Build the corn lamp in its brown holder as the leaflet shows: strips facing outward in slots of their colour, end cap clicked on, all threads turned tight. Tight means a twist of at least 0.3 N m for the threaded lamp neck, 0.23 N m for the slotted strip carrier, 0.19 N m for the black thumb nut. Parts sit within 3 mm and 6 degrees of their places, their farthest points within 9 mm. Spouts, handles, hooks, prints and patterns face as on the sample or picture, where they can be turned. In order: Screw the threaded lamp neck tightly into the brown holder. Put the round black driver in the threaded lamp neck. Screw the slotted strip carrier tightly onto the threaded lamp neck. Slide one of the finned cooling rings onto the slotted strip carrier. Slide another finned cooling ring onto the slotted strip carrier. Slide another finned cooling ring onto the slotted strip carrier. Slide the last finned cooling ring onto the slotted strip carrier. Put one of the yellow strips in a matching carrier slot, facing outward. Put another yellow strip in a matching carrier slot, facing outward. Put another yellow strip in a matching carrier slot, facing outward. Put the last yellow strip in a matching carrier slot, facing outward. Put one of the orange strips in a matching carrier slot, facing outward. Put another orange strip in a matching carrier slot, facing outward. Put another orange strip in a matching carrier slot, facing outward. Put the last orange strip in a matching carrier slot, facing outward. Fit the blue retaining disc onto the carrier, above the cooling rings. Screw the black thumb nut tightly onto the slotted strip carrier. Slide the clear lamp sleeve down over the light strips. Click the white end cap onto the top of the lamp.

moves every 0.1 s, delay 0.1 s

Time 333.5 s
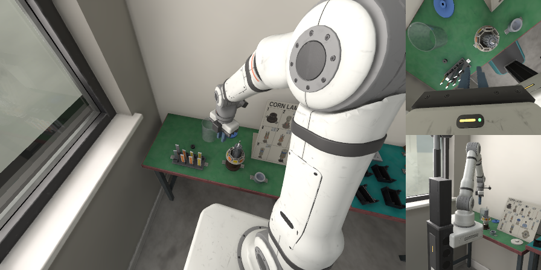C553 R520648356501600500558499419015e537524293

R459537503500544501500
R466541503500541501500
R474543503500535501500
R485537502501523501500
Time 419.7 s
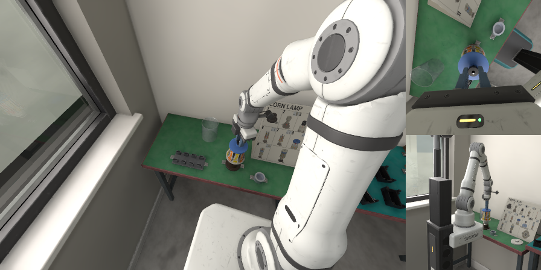C553 R542652354501600500520500402023e546523293

R500503499501560501500
R500503500501560501500
R500503500501560500500
R500503499501561500500
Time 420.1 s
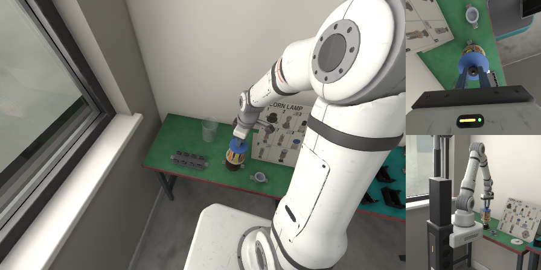C553 R542652354500600500441500419023e546523293

R500503499501557500500
R500503499501537500500
R499503499500515500500
R499503499500503500500
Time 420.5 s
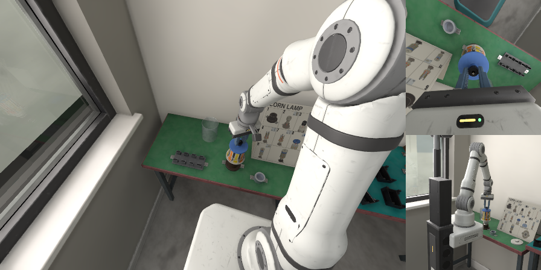C553 R542652354500600500405500470023e546523293

hold
hold
hold
hold
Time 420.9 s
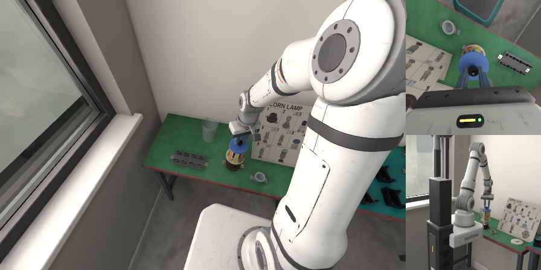C553 R542652354500600500404500471023e546523293

hold
hold
hold
hold
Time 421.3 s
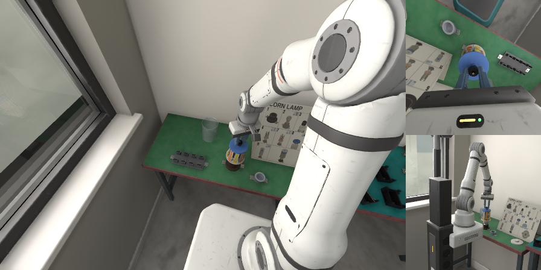C553 R542652354500600500404500471023e546523293

R500503499500500500510
hold
hold
hold
